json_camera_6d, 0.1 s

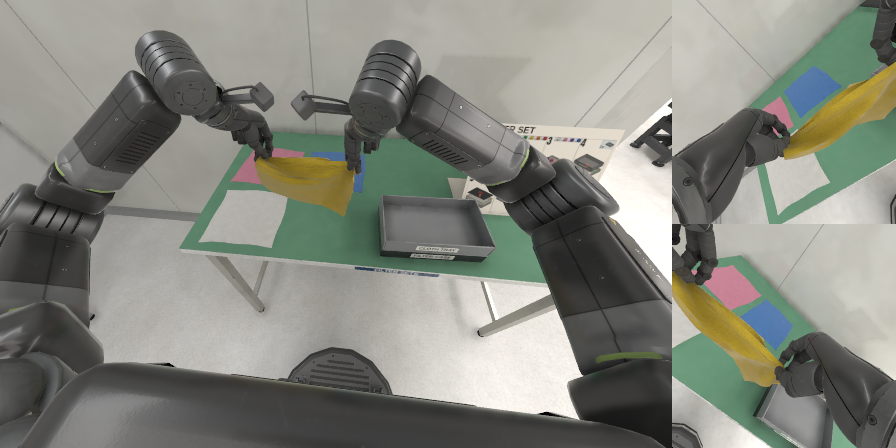R 38 -124 488, 0 62 78, -5 -78 62, 0, tips 22 49 119, 22 65 124, 5 38 120, -10 43 56, -22 42 51. L -170 -146 504, 0 63 77, -18 76 -62, 0, tips 21 -62 119, 23 -73 125, 6 -48 121, -10 -43 56, -22 -42 51. Base. Head 6 52. Camera 630, 0 -61 -79
{"right": {"position": [0.038, -0.124, 0.488], "rotation": [-0.999, 0.037, -0.031, -0.049, -0.783, 0.621], "gripper": 0.000, "thumb": [0.022, 0.049, 0.119], "index": [0.022, 0.065, 0.124], "middle": [0.005, 0.038, 0.120], "ring": [-0.010, 0.043, 0.056], "little": [-0.022, 0.042, 0.051]}, "left": {"position": [-0.170, -0.146, 0.504], "rotation": [0.984, 0.137, -0.115, -0.179, 0.761, -0.623], "gripper": 0.000, "thumb": [0.021, -0.062, 0.119], "index": [0.023, -0.073, 0.125], "middle": [0.006, -0.048, 0.121], "ring": [-0.010, -0.043, 0.056], "little": [-0.022, -0.042, 0.051]}, "base": [0.000, 0.000, 0.000], "head": [0.105, 0.906]}

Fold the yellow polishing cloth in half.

{"right": {"position": [0.042, -0.100, 0.490], "rotation": [-1.000, 0.024, -0.020, -0.031, -0.782, 0.622], "gripper": 0.000, "thumb": [0.018, 0.061, 0.113], "index": [0.022, 0.058, 0.122], "middle": [0.004, 0.034, 0.118], "ring": [-0.011, 0.042, 0.056], "little": [-0.021, 0.042, 0.051]}, "left": {"position": [-0.167, -0.117, 0.511], "rotation": [0.985, 0.135, -0.112, -0.175, 0.761, -0.624], "gripper": 0.000, "thumb": [0.019, -0.073, 0.112], "index": [0.022, -0.064, 0.123], "middle": [0.006, -0.044, 0.119], "ring": [-0.010, -0.043, 0.056], "little": [-0.021, -0.042, 0.051]}, "base": [0.000, 0.000, 0.000], "head": [0.107, 0.905]}
